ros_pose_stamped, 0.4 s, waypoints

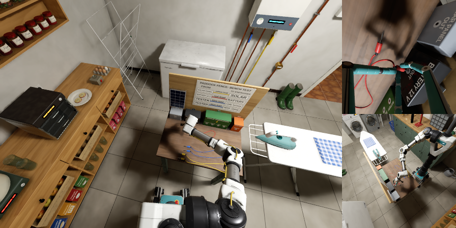R 723 -151 849, 43 -9 -90, 88 -20 44, 11, tips 0 -13 167, 11 3 200, -11 3 200. Base. Camera 49 -3 2001, 56 3 -83, 6 -100 0
pose: {position: {x: 0.7225, y: -0.1506, z: 0.8494}, orientation: {x: 0.761, y: 0.608, z: 0.142, w: 0.175}}
gripper: {position: 0.0110}
thumb: {thumb_x: 0.0000, thumb_y: -0.0131, thumb_z: 0.1670}
index: {index_x: 0.0112, index_y: 0.0029, index_z: 0.2000}
middle: {middle_x: -0.0106, middle_y: 0.0030, middle_z: 0.2005}
base: {forward: 0.0000, left: 0.0000, turn_left: 0.000}

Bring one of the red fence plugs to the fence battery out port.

pose: {position: {x: 0.7368, y: -0.1532, z: 0.8513}, orientation: {x: 0.761, y: 0.609, z: 0.142, w: 0.175}}
gripper: {position: 0.0144}
thumb: {thumb_x: 0.0000, thumb_y: -0.0132, thumb_z: 0.1671}
index: {index_x: -0.0134, index_y: -0.0017, index_z: 0.1910}
middle: {middle_x: 0.0140, middle_y: -0.0007, middle_z: 0.1919}
base: {forward: 0.0000, left: -0.0002, turn_left: 0.000}
